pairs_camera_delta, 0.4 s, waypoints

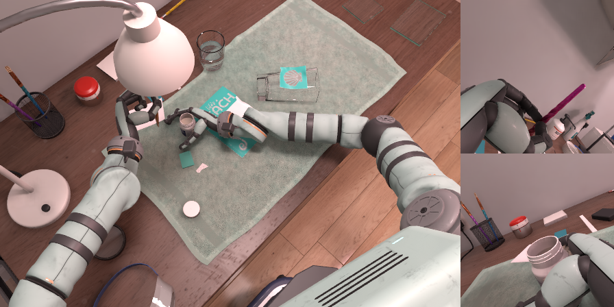R -136 -52 974, -83 55 11, -49 -80 35, 68, tips 12 -2 105, 18 79 106, 3 79 105. L -146 -120 756, 71 -63 32, 71 65 -28, 0, tips 15 -31 90, 16 -45 92, 6 -38 53. Camera 1658, 0 -40 -92

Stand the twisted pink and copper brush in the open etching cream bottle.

R: position x=+103 y=-89 z=-60 rotation rx=+6.1 ry=+12.7 rz=-1.0 grip=-1 thumb thumb_x=+0 thumb_y=+0 thumb_z=+0 index index_x=+0 index_y=+0 index_z=+0 middle middle_x=+0 middle_y=+0 middle_z=+0 | L: position x=+0 y=+0 z=+0 thumb thumb_x=+1 thumb_y=-6 thumb_z=-3 index index_x=+1 index_y=+6 index_z=-3 middle middle_x=+0 middle_y=+0 middle_z=+0
